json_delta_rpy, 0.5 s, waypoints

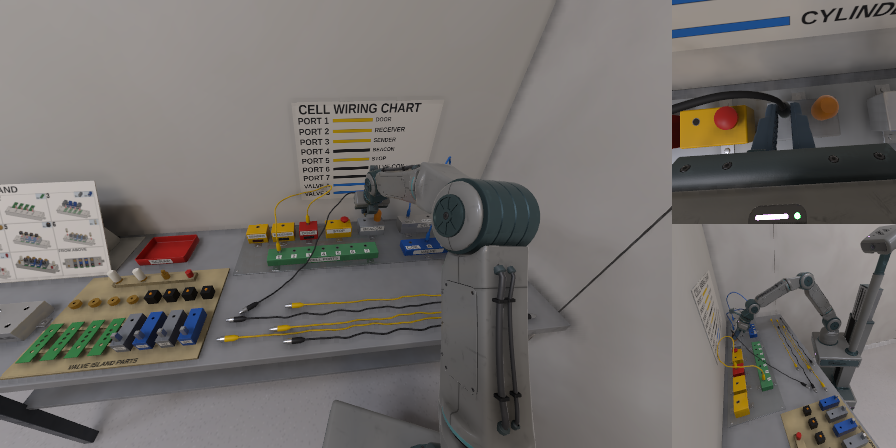R 714 236 110, 55 19 -81, 33 -94 0, 13. Base. Head 14 37. Camera 8 172 578, 77 20 -61, 25 -97 0

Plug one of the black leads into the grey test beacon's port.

{"arm": {"position": {"x": 2.1, "y": 0.8, "z": -10.5}, "rotation": {"roll": 0.2, "pitch": -0.3, "yaw": 0.0}, "grip": 0.00}, "base": {"forward": -0.1, "left": 0.0, "turn_left": 0.0}, "head": {"pan": 0.0, "tilt": 0.1}}
